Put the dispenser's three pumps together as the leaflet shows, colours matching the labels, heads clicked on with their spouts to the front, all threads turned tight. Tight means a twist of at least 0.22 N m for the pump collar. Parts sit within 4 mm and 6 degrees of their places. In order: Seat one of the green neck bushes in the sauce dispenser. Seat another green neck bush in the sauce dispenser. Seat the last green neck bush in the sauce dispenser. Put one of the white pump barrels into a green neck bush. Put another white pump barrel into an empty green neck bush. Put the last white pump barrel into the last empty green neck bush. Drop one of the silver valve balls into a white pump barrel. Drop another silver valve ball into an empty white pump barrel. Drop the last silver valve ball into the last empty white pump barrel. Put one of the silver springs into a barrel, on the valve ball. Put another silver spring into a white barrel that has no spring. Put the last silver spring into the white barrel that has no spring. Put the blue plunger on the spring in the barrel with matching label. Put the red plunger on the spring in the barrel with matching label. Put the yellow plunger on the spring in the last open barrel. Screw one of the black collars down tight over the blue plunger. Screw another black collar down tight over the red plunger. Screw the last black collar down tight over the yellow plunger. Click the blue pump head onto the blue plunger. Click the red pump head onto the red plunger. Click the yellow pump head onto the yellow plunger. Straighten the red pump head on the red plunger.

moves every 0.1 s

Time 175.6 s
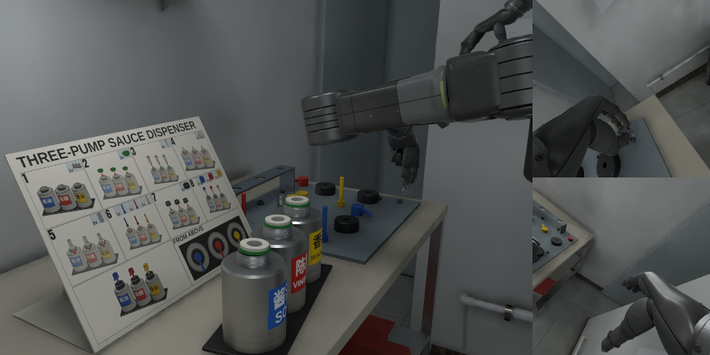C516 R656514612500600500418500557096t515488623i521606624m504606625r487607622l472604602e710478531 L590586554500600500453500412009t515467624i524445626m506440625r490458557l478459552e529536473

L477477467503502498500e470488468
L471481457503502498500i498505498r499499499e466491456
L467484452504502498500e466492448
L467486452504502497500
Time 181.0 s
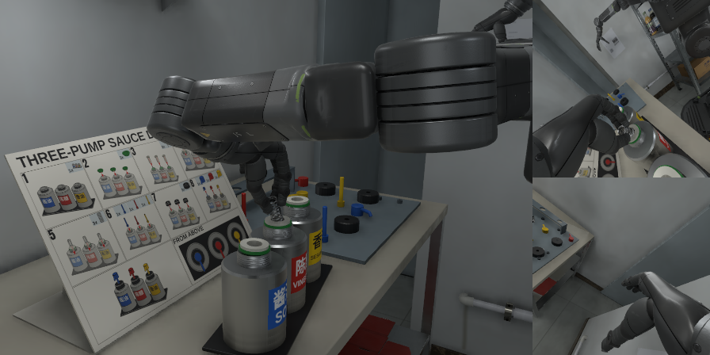C516 R656514611500600500418500557096t515488623i521606624m504606625r487607622l472604602e710478531 L503560429519595523441530425010t514468625i524445625m506440625r490458556l478459551e535512355

L507498508483500513500
L507499508484499514500t500491497i499503499m500505498
L506500508485499513500t500492497m500504498
L505500506490500508500
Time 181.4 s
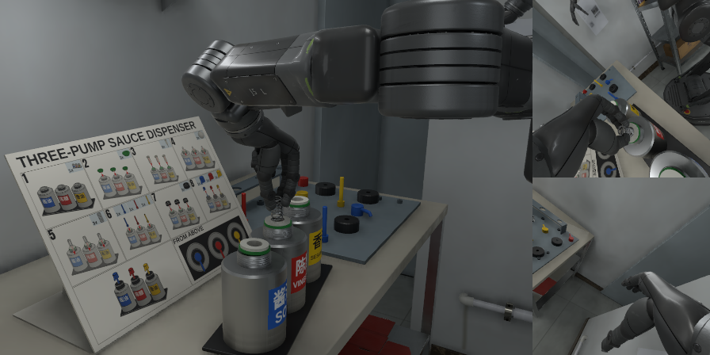C516 R656514611500600500418500557096t515488623i521606624m504606625r487607622l472604602e710478531 L504561431501600502438502421010t514468624i523445625m506440625r490458556l478459551e535506356

L503501504i500503499r500500501
Ll500500501
hold
hold
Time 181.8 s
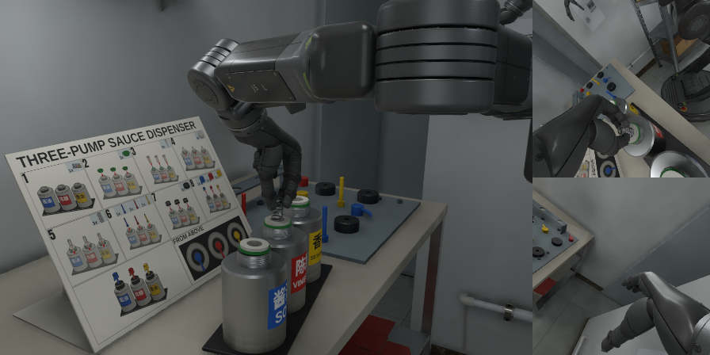C516 R656514611500600500418500557096t515488623i521606624m504606625r487607622l472604602e710478531 L505561432500600500438500421010t514467624i524445625m506440625r490458557l478459552e535505356

hold
L501505501t501495499i499502499m500504499
L501509500t500498500i500501500m500501500
L501509500t500501500i500499500m500499500
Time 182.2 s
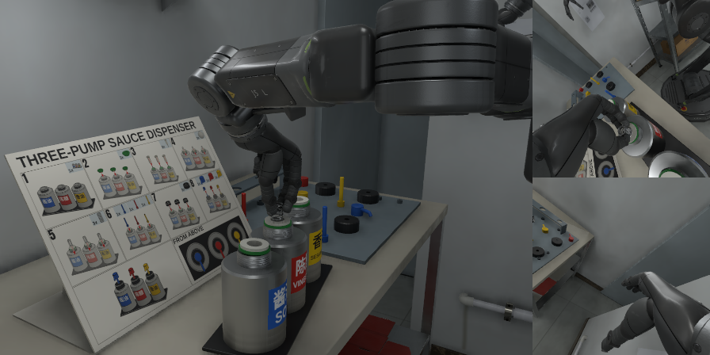C516 R656514611500600500418500557096t515488623i521606624m504606625r487607622l472604602e710478531 L505564432500600500438500421011t514468624i524444626m506439626r490458557l478459552e534505356

L501505501t500501500i500499500m500499500
L501502501t500502500i500498500m500498500
Lt500502500i500497500m500497500
Lt500505500i500493500m500494500r500501501l500501501
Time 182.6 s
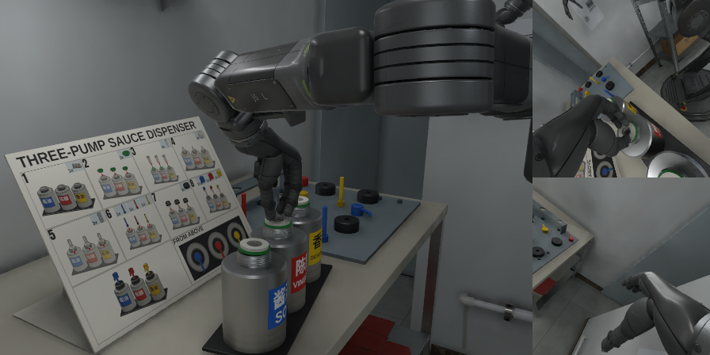C516 R656514611500600500418500557096t515488623i521606624m504606625r487607622l472604602e710478531 L505565432500600500438500422016t513471624i524442625m506437626r490458557l478459552e534505357

Lt501504500i500490500r500500503l501502503
Lt501502500r500500504l500501502
Lr500501503l501502503
Lt501500500r500500502l501502503
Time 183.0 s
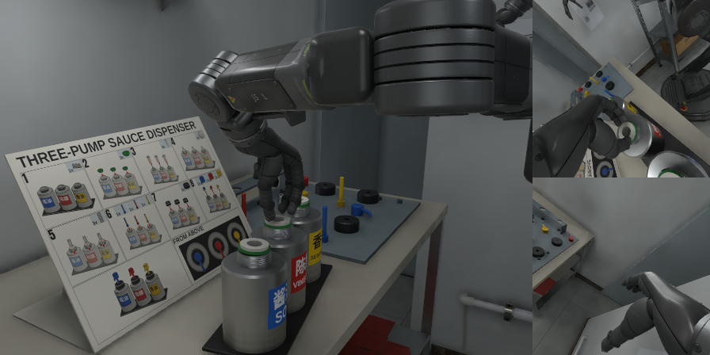C516 R656514611500600500418500557096t515488623i521606624m504606625r487607622l472604602e710478531 L505565432500600500438500422026t514473624i524432626m506432626r490459561l478461555e534505357

L500495501t501501500r500500502
L501487503r500500502l501500502
L501484511500499501500r500500502
L502487524501498501500r500500502
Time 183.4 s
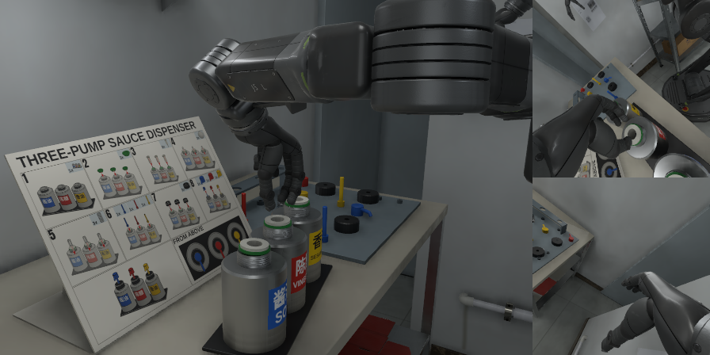C516 R656514611500600500418500557096t515488623i521606624m504606625r487607622l472604602e710478531 L505561434499600501439500421027t515474624i524432626m506432626r490459564l479462558e534505357

L503495540501496501500l500500501
L503503554501495502500r500501501
L504509562501494502500r500501501
L504512565502494503500l500499501
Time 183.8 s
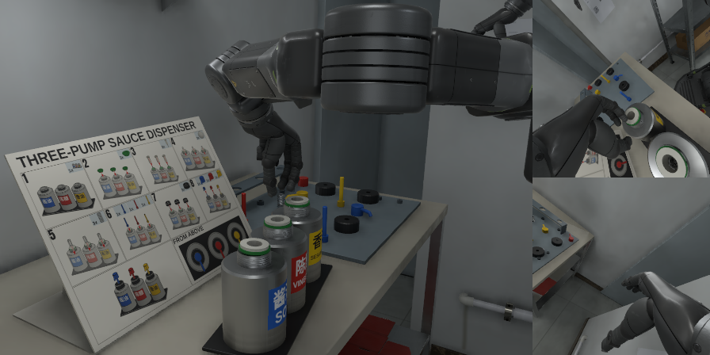C516 R656514611500600500418500557096t515488623i521606624m504606625r487607622l472604602e710478531 L506563456497600502445500417027t515474624i524432626m506432626r490459565l479462559e524506366

L504512565502494503500r500501501
L504513565502494503500
L504513565502494503500
L504514564502494503500
